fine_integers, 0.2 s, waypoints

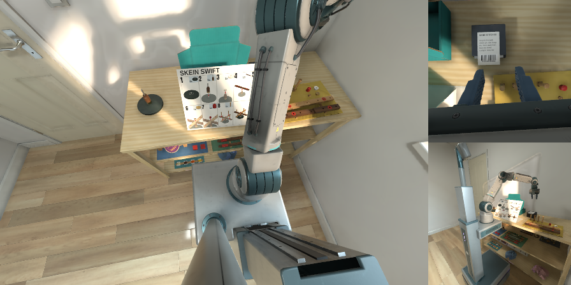R 620 -291 305, 47 5 -88, 10 -100 0, 44. Base. Head -7 65. Camera -16 143 686, 41 -5 -91, -12 -99 0
62045,-29074,30506,-30184,-1449,-7578,4378,0,0,0,-1221,11397

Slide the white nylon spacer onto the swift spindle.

61192,-36022,27506,-30252,-1172,-7675,4378,-4,0,-3,-1221,11395
